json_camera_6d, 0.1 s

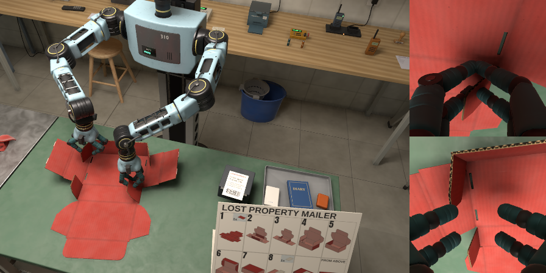R -454 55 1225, -14 69 71, 98 19 1, 39, tips 19 -27 111, 19 28 112, -19 27 112, -19 -27 112. L -276 176 1205, 0 78 63, 99 -8 9, 0, tips 19 3 130, 19 -7 131, -19 -9 131, -19 6 127. Base. Camera 1882, 5 -67 -74
{"right": {"position": [-0.454, 0.055, 1.225], "rotation": [0.132, -0.699, 0.702, 0.981, 0.193, 0.007], "gripper": 0.039, "thumb": [0.019, -0.027, 0.111], "index": [0.019, 0.028, 0.112], "middle": [-0.019, 0.027, 0.112], "ring": [-0.019, -0.027, 0.112]}, "left": {"position": [-0.276, 0.176, 1.205], "rotation": [-0.120, -0.623, 0.773, 0.993, -0.076, 0.093], "gripper": 0.000, "thumb": [0.019, 0.003, 0.130], "index": [0.019, -0.007, 0.131], "middle": [-0.019, -0.009, 0.131], "ring": [-0.019, 0.006, 0.127]}, "base": [0.000, 0.000, 0.000]}

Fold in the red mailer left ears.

{"right": {"position": [-0.462, 0.062, 1.223], "rotation": [0.331, -0.644, 0.689, 0.930, 0.346, -0.123], "gripper": 0.028, "thumb": [0.019, -0.024, 0.111], "index": [0.019, 0.023, 0.111], "middle": [-0.019, 0.023, 0.110], "ring": [-0.019, -0.023, 0.110]}, "left": {"position": [-0.278, 0.182, 1.220], "rotation": [-0.132, -0.653, 0.746, 0.991, -0.066, 0.117], "gripper": 0.000, "thumb": [0.019, -0.021, 0.114], "index": [0.019, 0.028, 0.104], "middle": [-0.019, 0.028, 0.105], "ring": [-0.019, -0.026, 0.106]}, "base": [0.000, 0.000, 0.000]}
